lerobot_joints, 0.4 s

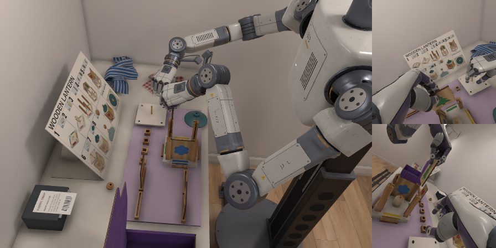R joints 29 48 -44 81 118 -52 -77, 531 -197 151, 7 42 -90, 33 85 42, 19, tips 15 23 125, 15 71 125, 7 44 74, -10 40 66, -21 39 59. L joints 35 10 -52 116 9 -96 63, 492 -44 274, 3 -25 -97, -100 -1 -3, 0, tips 15 -39 124, 24 -52 125, 6 -52 125, -9 -41 58, -20 -38 54. Torso joints 855. Base. Camera 477 733 997, -3 -69 -72, -100 -4 8
{"right_j1.pos": 29.3, "right_j2.pos": 47.7, "right_j3.pos": -44.0, "right_j4.pos": 80.9, "right_j5.pos": 117.9, "right_j6.pos": -52.4, "right_j7.pos": -76.7, "right_grip.pos": 20, "right_thumb_x.pos": 14.9, "right_thumb_y.pos": 23.0, "right_thumb_z.pos": 124.7, "right_index_x.pos": 14.8, "right_index_y.pos": 70.8, "right_index_z.pos": 125.3, "right_middle_x.pos": 6.7, "right_middle_y.pos": 43.6, "right_middle_z.pos": 74.1, "right_ring_x.pos": -9.6, "right_ring_y.pos": 40.1, "right_ring_z.pos": 65.6, "right_little_x.pos": -21.1, "right_little_y.pos": 39.2, "right_little_z.pos": 59.5, "left_j1.pos": 34.9, "left_j2.pos": 10.0, "left_j3.pos": -51.6, "left_j4.pos": 115.6, "left_j5.pos": 9.1, "left_j6.pos": -95.6, "left_j7.pos": 63.2, "left_grip.pos": 0, "left_thumb_x.pos": 15.5, "left_thumb_y.pos": -39.3, "left_thumb_z.pos": 123.9, "left_index_x.pos": 24.3, "left_index_y.pos": -52.1, "left_index_z.pos": 124.7, "left_middle_x.pos": 6.2, "left_middle_y.pos": -52.2, "left_middle_z.pos": 125.1, "left_ring_x.pos": -9.3, "left_ring_y.pos": -40.7, "left_ring_z.pos": 58.0, "left_little_x.pos": -20.3, "left_little_y.pos": -38.3, "left_little_z.pos": 54.5, "t1.pos": 855.3, "forward.pos": 0.0, "left.pos": 0.0, "turn_left.pos": 0.0}

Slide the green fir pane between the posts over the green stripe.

{"right_j1.pos": 29.3, "right_j2.pos": 47.7, "right_j3.pos": -44.0, "right_j4.pos": 80.8, "right_j5.pos": 118.0, "right_j6.pos": -52.4, "right_j7.pos": -76.8, "right_grip.pos": 20, "right_thumb_x.pos": 15.0, "right_thumb_y.pos": 23.1, "right_thumb_z.pos": 124.7, "right_index_x.pos": 15.2, "right_index_y.pos": 71.0, "right_index_z.pos": 125.3, "right_middle_x.pos": 6.6, "right_middle_y.pos": 43.7, "right_middle_z.pos": 73.8, "right_ring_x.pos": -9.7, "right_ring_y.pos": 40.1, "right_ring_z.pos": 65.6, "right_little_x.pos": -20.9, "right_little_y.pos": 39.3, "right_little_z.pos": 59.5, "left_j1.pos": 34.8, "left_j2.pos": 10.6, "left_j3.pos": -54.1, "left_j4.pos": 112.7, "left_j5.pos": 8.6, "left_j6.pos": -91.5, "left_j7.pos": 65.4, "left_grip.pos": 0, "left_thumb_x.pos": 18.9, "left_thumb_y.pos": -68.9, "left_thumb_z.pos": 109.0, "left_index_x.pos": 19.9, "left_index_y.pos": -38.4, "left_index_z.pos": 118.3, "left_middle_x.pos": 4.7, "left_middle_y.pos": -36.6, "left_middle_z.pos": 116.1, "left_ring_x.pos": -9.5, "left_ring_y.pos": -41.0, "left_ring_z.pos": 57.4, "left_little_x.pos": -19.7, "left_little_y.pos": -38.2, "left_little_z.pos": 54.8, "t1.pos": 855.3, "forward.pos": 0.1, "left.pos": -0.1, "turn_left.pos": 0.0}
